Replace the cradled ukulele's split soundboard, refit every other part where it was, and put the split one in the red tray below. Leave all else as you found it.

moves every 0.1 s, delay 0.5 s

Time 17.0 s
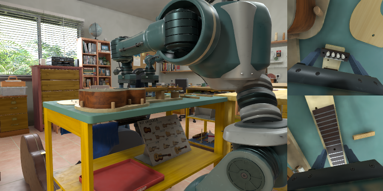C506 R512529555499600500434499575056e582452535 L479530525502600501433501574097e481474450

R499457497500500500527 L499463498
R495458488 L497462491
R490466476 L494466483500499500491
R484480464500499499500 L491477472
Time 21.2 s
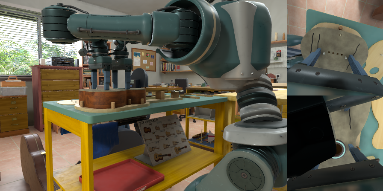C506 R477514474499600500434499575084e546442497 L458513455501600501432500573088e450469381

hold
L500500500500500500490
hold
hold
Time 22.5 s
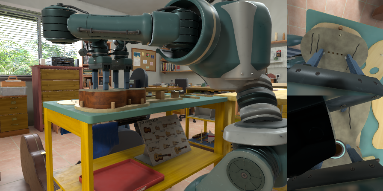C506 R477514474500600500434499575068e546442497 L458513455501600501432500573074e450469381

R500493501500500500508
R501494501
R501495502
hold
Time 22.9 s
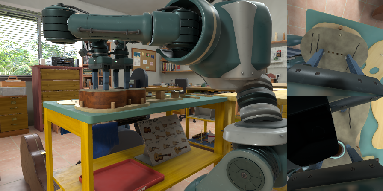C506 R477513474499600500433499575069e547441497 L458514455501600501432500573074e450469381

hold
hold
hold
hold
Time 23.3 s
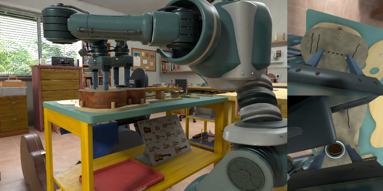C506 R478510475499600501434499575069e547440498 L458514455501600501432500573074e450469381

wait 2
R500496502500497499500 L500506500
R502490503500494499500 L500503500
R504482505500490500500 L500500500
R506477505500486500500 L500497500
R508478503500484500500 L500492500
R511483499500484500500 L500487500
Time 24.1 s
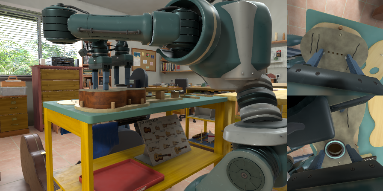C506 R478509475499600500434499575069e548439498 L458514455501600501432500573074e450469381

R514490493500484500500 L502486498500499500500
R517496488500483500500 L507486495500497500500
R518499485500483500500 L518491486500494500500
R519500485500483500500 L530496478500490499500e502496482
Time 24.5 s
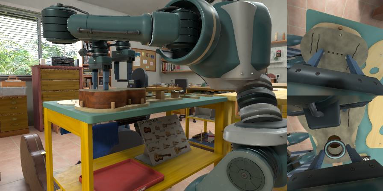C506 R479502477500600500423499564069e550437499 L458513455501600501432500573074e450469381

R519500485499483500500 L539499472500488499500e503496479
R519500485499483500500 L543499469500487499500e504496480
R516500486500485500500 L541500470500487500500
R514500488500487500500 L537500473500488500500
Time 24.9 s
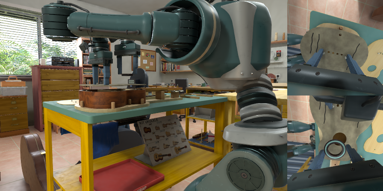C506 R485497474499600500410499544069e554433502 L459508454501600501430500572074e450467381

R510500492500490499500 L528500479500491499500
R507500496500494499500 L518500487500494499500
R503500498500497500500 L508500494
hold
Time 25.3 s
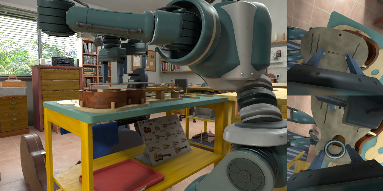C506 R493497468499600499402499520069e557431505 L474507443501600501420500560074e451466373

hold
hold
hold
hold
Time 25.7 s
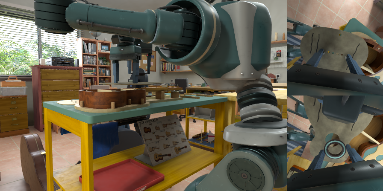C506 R498497464500600500400500505069e559430506 L486506434501600501412500548074e452465368

hold
R501500499
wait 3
B498498498
B493493491
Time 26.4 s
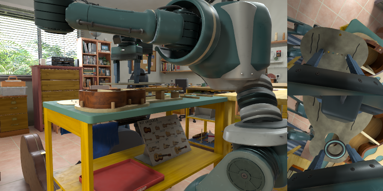C506 R498497464499600500400500504069e559430506 L487506434501600501412500547074e452465368

L501499500 B484487482
B476481472
B469476464
B464471458
B460468454
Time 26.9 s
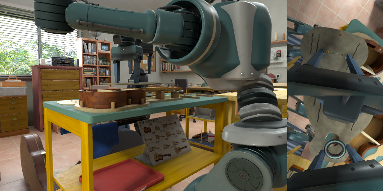C506 R498497464500600500400500504069e559430506 L487507434501600501412500548074e453465369

B458467452
B458468452
B460469454
B464472458
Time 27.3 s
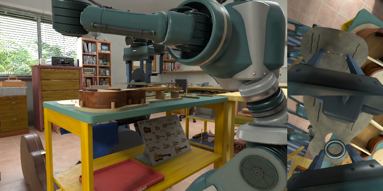C506 R511497467500600500401500510069e578430505 L498506438501600501415500553074e461465376

B469476464
R499500500 B476481472
B484487481
B493494491
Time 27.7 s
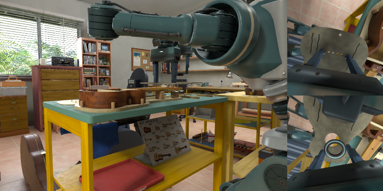C506 R540497472499600500403499524069e612430501 L523506445501600501423500564074e478465389

hold
hold
hold
hold
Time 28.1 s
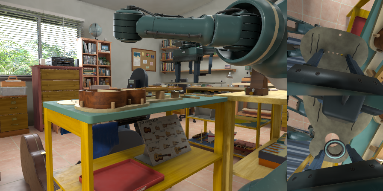C506 R567497472499600500407499536069e638430493 L547506448501600501432500573074e493465397

hold
R500501500 L500501500
R500505500e500505500 L500505500e500505500
R500510500e500510500 L500510500e500510500
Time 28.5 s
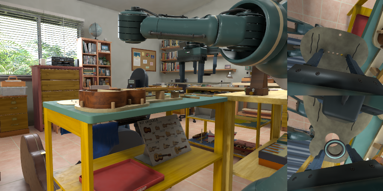C506 R570497473499600500407500537069e642430492 L550506449501600501433500574074e495465398

R500514500e500515500 L500514500e500515500
R500517500e500518500 L500517500e500518500
R500521500e500521500 L500521500e500521500
R500525500e499523500 L500525500e500523499
R500528500e499524501 L500527500e500524499
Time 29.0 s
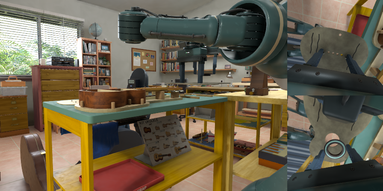C506 R570498473499600500407499537069e642430492 L550507449501600501433500574074e495466398

R500525500e499522501 L500524500e500522500
R500519500e500519500 L500519500e500519500
R500518500e500519500 L500518500e500519500
R500518500e500519500 L500518500e500519500
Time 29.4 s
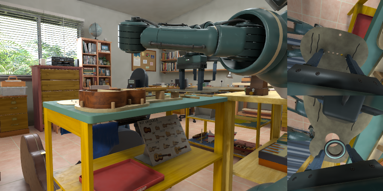C506 R570504473499600500407500537069e642438492 L550514448501600501433500574074e495473398

R500519500e500519500 L500518500e500519500
R500518500e500519500 L500518500e500518500
R500518500e500519500 L500519500e500519500
R500518500e500519500 L500518500e500519500
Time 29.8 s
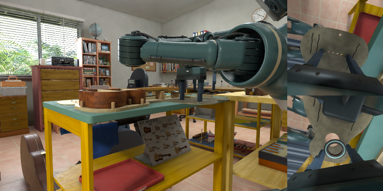C506 R570516473499600500407500537069e641448492 L550525448501600501433500574074e495483398

R500519500e500519499 L500518500e500519500
R500521500e500520500 L500520500e500520500
R500521500e500520500 L500521500e500520500
R500520500e500520500 L500520500e500520500
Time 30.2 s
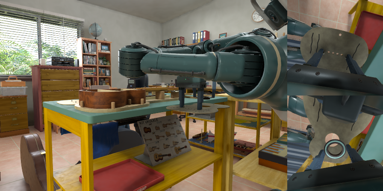C506 R570524472499600500407500537069e641456492 L550534448501600501433500574074e495491398

R500520500e500520500 L500520500e500520500
R500519500e500520500 L500519500e500520500
R500519500e500519500 L500518500e500519500
R500518500e500519500 L500518500e500519500
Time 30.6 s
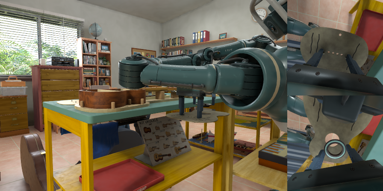C506 R570533472499600500407499537069e641464492 L550542448501600501433500574074e495500398

R500518500e500519500 L500519500e500519500
R500519500e500519500 L500520500e500519500
R500519500e500519500 L500519500e500519500
R500519500e500519500 L500518500e500518500
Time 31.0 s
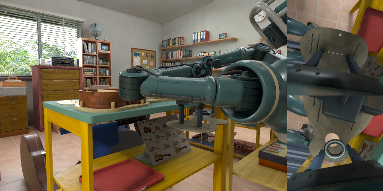C506 R570541472499600500407500537069e641473492 L550551448501600501433500574074e495508398

R500519500e500519500 L500518500e500519500
R500519500e500519500 L500518500e500519500
R500519500e500519500 L500519500e500519500
R500518500e501519500 L500518500e500518500
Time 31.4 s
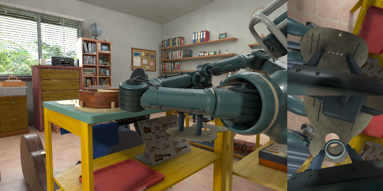C506 R570548472499600500407500537069e641481492 L550558448501600501433500574074e495516398

R500515500e501518499 L500515500e500517500
R500511500e501515499 L500512500e500515501
R500506500e501509499 L500507500e500509501
hold
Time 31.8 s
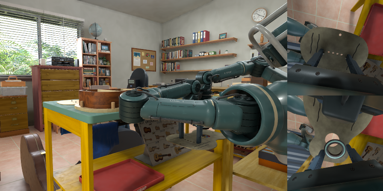C506 R570557472499600500407500537069e641489492 L550566448501600501433500574074e495525398

R500501500
hold
hold
hold
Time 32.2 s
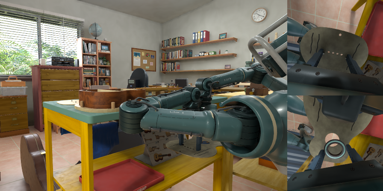C506 R570564473499600500407500537069e642497492 L550573448501600501433500574074e495532398

L495507503
L488515507
L480525512
L474532516500499500500
L471537516
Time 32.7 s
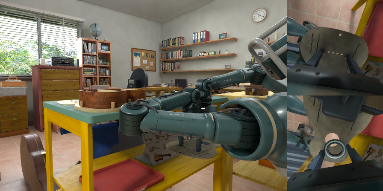C506 R570565473499600500407499537069e642498492 L550574448501600501433500574074e495533398

L470538512
L469538503
L469538494
L468538487
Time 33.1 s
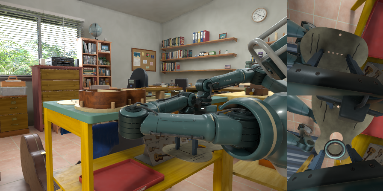C506 R570565473499600500407499537069e642498492 L545580451501600500433501574074e495536396

L467535486
L463530494500499500500
L459523505
L457515516
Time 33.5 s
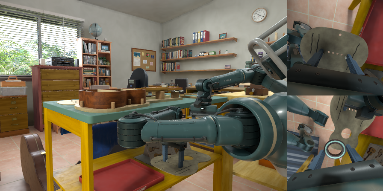C506 R570565473499600500407499537069e642498492 L532596456501600500432501574074e494541391

L457508524e498500518
L457505527
L457504528
L457505528
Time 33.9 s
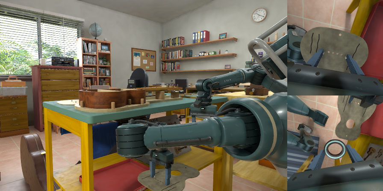C506 R570565472499600500407499537069e642498492 L519610451501600501432500573074e495544381

L457504529
L458504528
L458505527500499501500
L462505525
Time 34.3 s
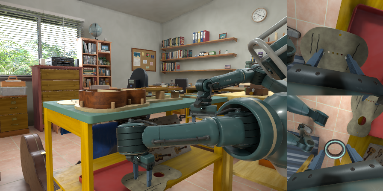C506 R570565473499600500407499537069e642498492 L501616459502600500432501573074e495544387

L468506522
L479513514
L491519507
L497520503
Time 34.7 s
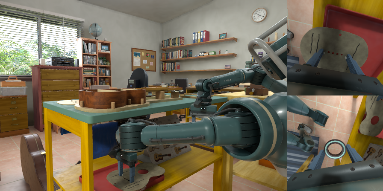C506 R570565473499600500407499537069e642498492 L480618472502600501432501573074e495547400

L500516501
L500509501
hold
hold
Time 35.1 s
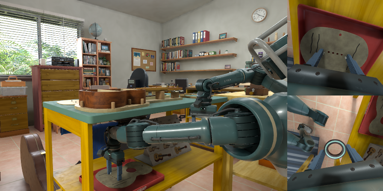C506 R570565473499600500407499537069e642498492 L466622480501600501431500572074e499551415

L501499500
hold
L500500500
L500502500
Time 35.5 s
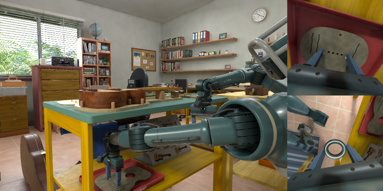C506 R570565473499600500407500537069e642498492 L465628481501600501431500572074e501554418

L500505500
L500506500
L501506500
L500505500
L500506500
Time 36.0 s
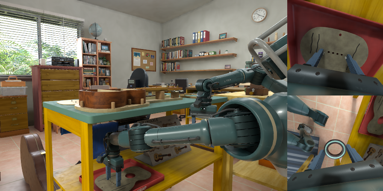C506 R570565473499600500407500537069e642498492 L465629481501600501431500572074e501554418

L500507500
L500500500
hold
hold
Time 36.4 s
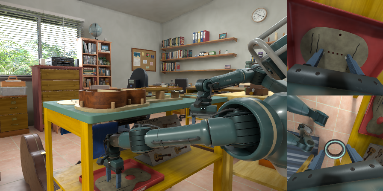C506 R570565473499600500407500537069e642498492 L465631481501600501431500572074e501555418

hold
hold
hold
L500500499500500500511
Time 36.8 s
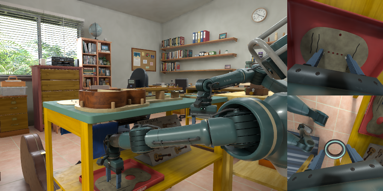C506 R570565473499600500407500537069e642498492 L465631481501600501431500572074e501556419

hold
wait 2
L500497500
L500488500
L502478499
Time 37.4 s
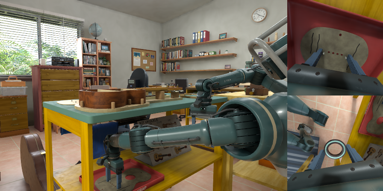C506 R570565473499600500407500537069e642498492 L465631481501600501431500572079e501555418

L508473495
L518476489
L531485480
L542493473
L547497470
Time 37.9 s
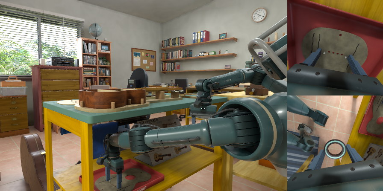C506 R570565473499600500407500537069e642498492 L465629481501600501431500572085e501555418

L547497470500501499500
L548497470e498492468
L548497470e499490471
L548497470
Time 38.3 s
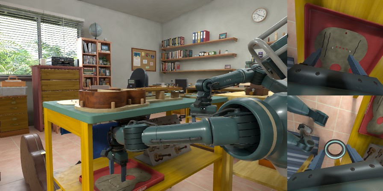C506 R570565473499600500407500537069e642498492 L473620476500600501431499572085e497550407

L548497470
L547496470
L547493471
L546486475500501499500
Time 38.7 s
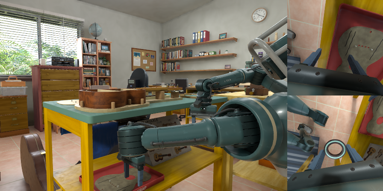C506 R570565473499600500407500537069e642498492 L490618465500600501432499573085e495547390

L543476480500502499503
L536465488499503499500
L529456496499503499500
L523450503500503499500
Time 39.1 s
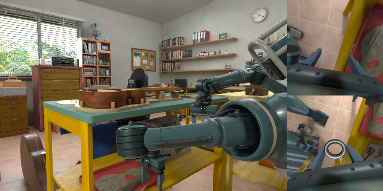C506 R570565473499600500407500537069e642498492 L513616451500600501432499573085e495545380

L519449505500503500500
L517452506499504500500
L514458506
L510469505500502499500e500489517
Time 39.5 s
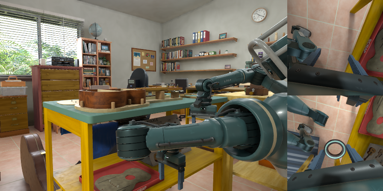C506 R570565473499600500407500537069e642498492 L530609443501600501433500574088e496543376

L506481503500502499500e500492510
L503491502e501494506
Le500497502
hold
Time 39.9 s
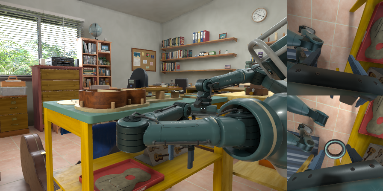C506 R570565473499600500407500537069e642498492 L539588444501600501436500577088e495540384

L500500500
R500500500
R500497500 L500497500
R500493500e500494500 L500493500e500494501
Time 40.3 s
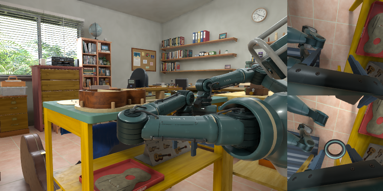C506 R570565473499600500407499537069e642498492 L543576445501600501439500579088e495536389

R500489500e500488500 L500488500e500488501
R500485500e500484500 L500485500e500484501
R500482500e500482500 L500482500e500482501
R500477500e500479500 L500477500e500479501
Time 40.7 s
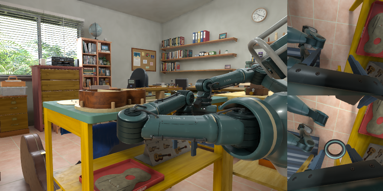C506 R570565473499600500407500537069e642497492 L543576445502600501439501579088e495536389

R500474500e501477499 L500474500e500477501
R500475500e501478499 L500476500e500478501
R500478500e500480500 L500479500e500480501
R500480500e500480500 L500480500e500480500
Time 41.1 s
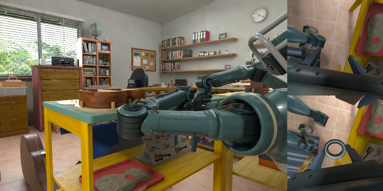C506 R570560473499600500407500537069e642493492 L543572445502600501439501579088e495532389

R500480500e500480500 L500480500e500480500
R500481500e500480500 L500481500e500480500
R500481500e500480500 L500481500e500480500
R500481500e500480500 L500480500e500480500
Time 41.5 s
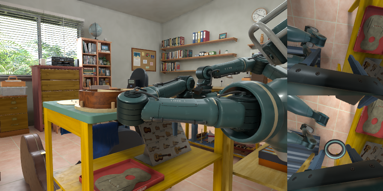C506 R570550472499600500407499537069e642484492 L543561445502600501439500579088e495522390

R500480500e500480500 L500480500e500480500
R500479500e500479500 L500479500e500479500
R500480500e500479500 L500480500e500479500
R500480500e500479500 L500480500e500479500
